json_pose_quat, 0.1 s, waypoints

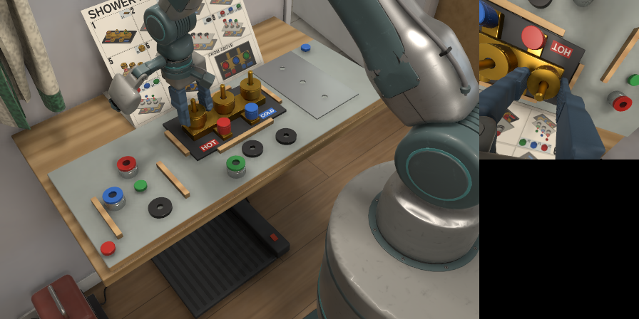R 568 136 83, -1 1 -100, -16 99 1, 50. Camera -152 469 773, 57 -38 -73, -58 -81 -4
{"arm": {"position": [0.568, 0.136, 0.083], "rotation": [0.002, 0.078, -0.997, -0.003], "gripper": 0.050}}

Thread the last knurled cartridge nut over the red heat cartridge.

{"arm": {"position": [0.581, 0.135, 0.082], "rotation": [-0.003, -0.183, -0.983, 0.001], "gripper": 0.039}}
